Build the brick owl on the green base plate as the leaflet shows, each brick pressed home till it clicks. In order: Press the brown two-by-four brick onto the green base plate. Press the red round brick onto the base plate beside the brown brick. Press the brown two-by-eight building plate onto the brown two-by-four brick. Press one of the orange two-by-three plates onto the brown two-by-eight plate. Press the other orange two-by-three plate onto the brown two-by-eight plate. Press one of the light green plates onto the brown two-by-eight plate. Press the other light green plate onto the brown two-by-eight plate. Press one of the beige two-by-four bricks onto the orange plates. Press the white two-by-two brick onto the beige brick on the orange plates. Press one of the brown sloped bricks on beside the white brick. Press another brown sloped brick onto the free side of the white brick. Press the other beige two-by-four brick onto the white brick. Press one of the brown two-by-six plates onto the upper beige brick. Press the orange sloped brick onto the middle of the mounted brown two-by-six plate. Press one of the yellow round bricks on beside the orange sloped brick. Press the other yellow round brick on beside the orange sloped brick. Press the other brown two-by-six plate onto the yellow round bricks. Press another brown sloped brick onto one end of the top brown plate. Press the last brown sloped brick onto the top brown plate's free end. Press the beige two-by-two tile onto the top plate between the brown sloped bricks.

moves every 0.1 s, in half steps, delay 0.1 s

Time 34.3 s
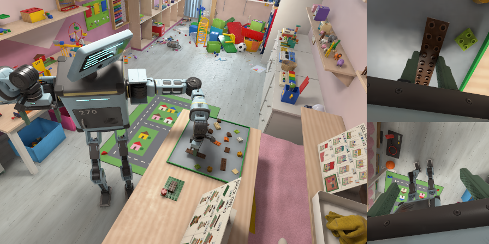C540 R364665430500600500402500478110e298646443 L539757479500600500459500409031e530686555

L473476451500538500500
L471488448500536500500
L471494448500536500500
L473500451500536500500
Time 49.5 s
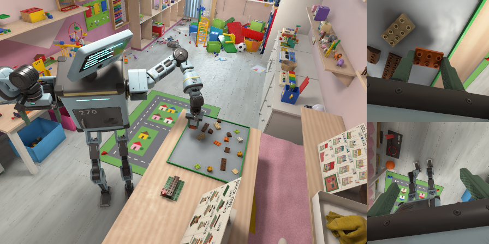C540 R364665430500600500402500478110e298646443 L535752530500600501402500519047e506655590

L469500391500504500500e556538441
L470498389500506500500e556546437
L470500389
L471500390498504501500
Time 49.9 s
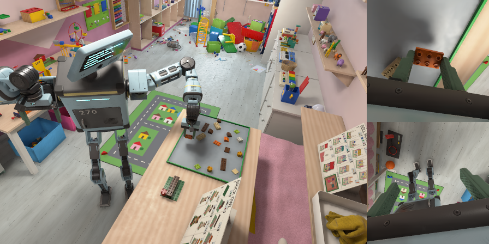C540 R364665430500600500402500478110e298646443 L528751506500600501403500523047e519663577

L471500390497506499500
L471500390499506498500
L471500390500504500500
L471500390500504500500
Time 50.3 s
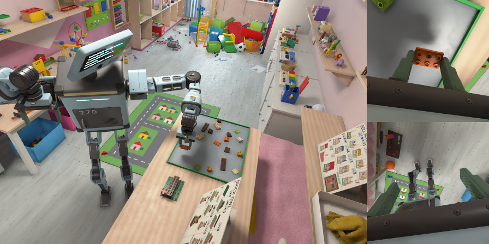C540 R364665430500600500402500478110e298646443 L522751482500600500404500527047e528677559

L470498389500504500500
L469498387499504498500
L470500389499506498500e491558389
L470500389
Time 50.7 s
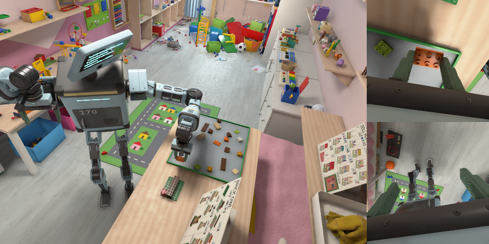C540 R364665430500600500402500478110e298646443 L515751458500600500404500529047e531695536

L470498389499504498500
L469506391499504498500
L472512401497504499500
L481520433
